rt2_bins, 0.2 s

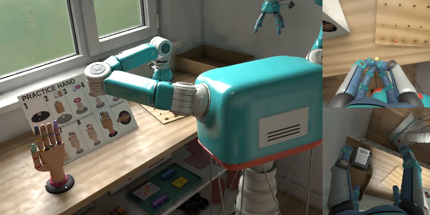R 438 -324 327, 0 0 -100, 0 100 0, 126, tips 0 -73 123, 72 0 123, 0 72 123, -72 0 123. L 358 239 147, 0 0 -100, 84 -55 0, 0, tips 0 5 122, 7 0 122, 0 -7 122, -7 0 122. Base. Camera -935 692 797, 84 -28 -46, -35 -93 -7

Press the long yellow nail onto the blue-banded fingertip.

0 128 128 128 128 128 128 0 128 128 128 128 128 128 128 128 128 128 128 128 114 159 140 129 128 133 255 128 128 128 128 128 128 128 128 128 128 128 128 128 128 128
